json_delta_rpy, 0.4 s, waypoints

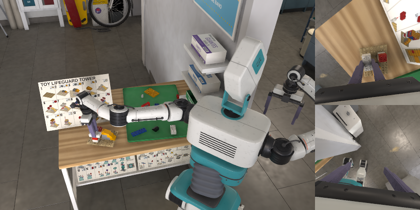R 330 -174 303, 0 0 -100, 0 -100 0, 128. L -120 700 68, 5 -11 -99, 91 41 0, 30. Base. Camera -912 -221 1246, 65 41 -64, 54 -84 2

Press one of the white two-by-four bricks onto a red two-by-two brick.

{"right": {"position": {"x": -0.1, "y": 0.2, "z": 0.1}}, "left": {"position": {"x": 0.1, "y": -1.2, "z": -1.7}, "grip": 0.16}, "base": {"forward": -0.1, "left": 0.1, "turn_left": 0.0}}
